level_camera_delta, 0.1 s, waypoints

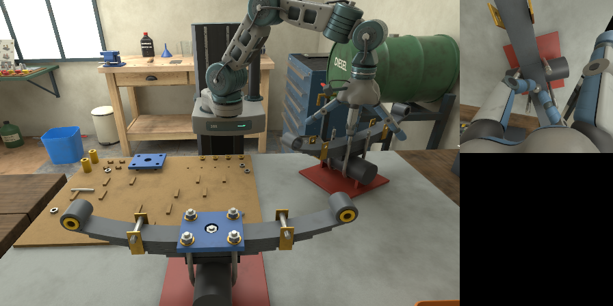R 342 333 743, 0 100 0, 50 0 86, 14, tips 0 -15 158, 124 0 138, 0 18 158, -124 0 138. Base. Camera 487, -1 46 89, 100 2 0

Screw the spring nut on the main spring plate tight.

R501507501500501500486t500529479i491500507m500456465r509500507 B500500501
